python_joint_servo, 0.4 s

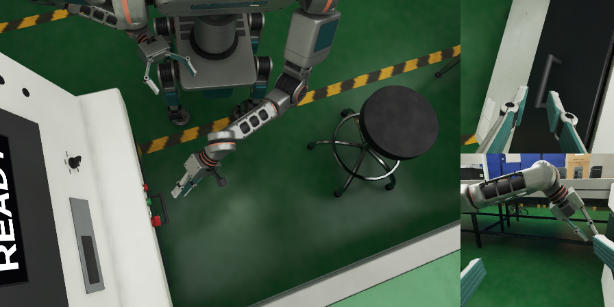R joints -23 57 -51 135 44 57 90, 282 -164 684, 87 48 -9, 49 -85 20, 144. L joints 60 -6 -53 81 43 -75 96, 644 -187 587, 37 -54 -75, 19 -75 63, 30. Torso joints 113. Camera 917 -165 1906, -28 12 -95, 13 99 9
right.servo_j([-0.400, 0.997, -0.892, 2.359, 0.769, 0.996, 1.564])
right.gripper.move(0.144)
left.servo_j([1.039, -0.110, -0.930, 1.414, 0.751, -1.313, 1.681])
left.gripper.move(0.030)
torso.move(0.113)

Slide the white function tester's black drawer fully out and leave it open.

right.servo_j([-0.400, 0.997, -0.893, 2.358, 0.769, 0.996, 1.564])
left.servo_j([1.018, -0.083, -0.959, 1.389, 0.683, -1.099, 1.564])
